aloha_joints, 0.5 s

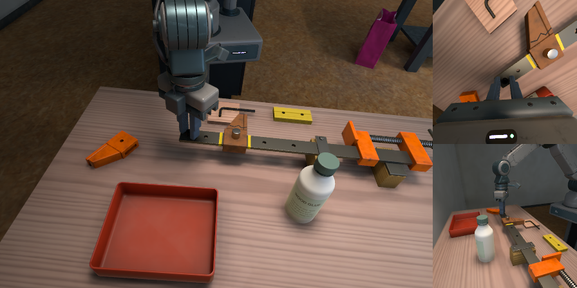R joints 24 40 19 85 -14 57 47, 631 -114 73, 0 0 -100, 75 66 1, 20. Torso joints 468. Camera 1030 -160 475, -65 18 -74, 20 98 5
[0.413, 0.701, 0.329, 1.475, -0.246, 1.002, 0.828, 0.18, 0.468]

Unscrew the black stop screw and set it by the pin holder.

[0.230, 0.680, 0.045, 1.473, -0.024, 0.989, 1.883, 0.18, 0.467]
